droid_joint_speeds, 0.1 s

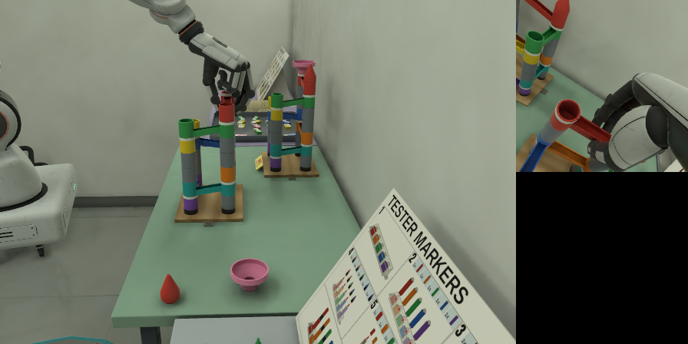R joints -14 -4 118 -40 42 40, 590 92 282, 1 3 -100, 96 -28 0, 17, tips 22 45 177, 34 83 178, 9 85 178, -15 61 79, -31 60 72. Torso joints 528. Base. Camera 359 -988 556, 26 89 -38, 96 -28 0

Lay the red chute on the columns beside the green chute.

[0.01, 0.01, -0.03, 0.01, 0.02, -0.03, 0.88, -0.032, -0.178, 0.039, 0.023, 0.117, 0.043, 0.003, 0.042, 0.017, 0.000, 0.000, 0.000, 0.000, 0.000, 0.000, 0.000, 0.000, 0.000, 0.00]
